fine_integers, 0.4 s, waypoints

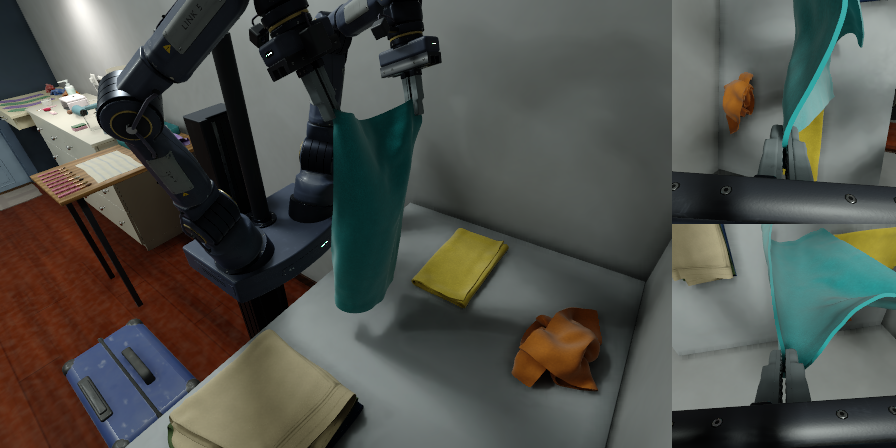R 421 -130 1418, 38 11 -92, -1 99 12, 3. L 439 103 1353, 33 -20 -92, -94 2 -34, 3. Base. Camera 798 -542 1600, -56 59 -58, 76 64 -8
42056,-12993,141814,183,27510,1626,309,43926,10300,135349,-20562,21679,-5751,281,0,0,0

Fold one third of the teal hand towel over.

41934,-14635,141198,-1638,27113,548,590,42381,10670,138545,-19954,20203,-4679,0,-5,-1,-1
